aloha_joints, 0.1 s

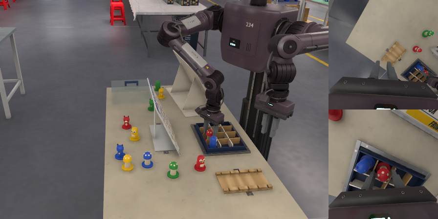R joints 85 2 -129 108 -54 -16 13, 273 -4 55, 0 0 -100, -1 -100 0, 47. L joints 136 67 -136 106 -83 15 -54, 437 383 312, 0 -1 -100, 5 -100 1, 20. Torso joints 842. Base. Camera 1274 845 840, -57 -68 -46, -78 63 3
[2.374, 1.175, -2.379, 1.856, -1.444, 0.260, -0.942, 0.18, 1.481, 0.031, -2.245, 1.886, -0.944, -0.281, 0.233, 0.42, 0.842, 0.000, 0.000, 0.000]

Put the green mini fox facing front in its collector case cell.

[2.374, 1.175, -2.379, 1.857, -1.444, 0.260, -0.942, 0.18, 1.509, 0.041, -2.220, 1.923, -0.970, -0.268, 0.257, 0.42, 0.842, 0.000, 0.000, 0.000]
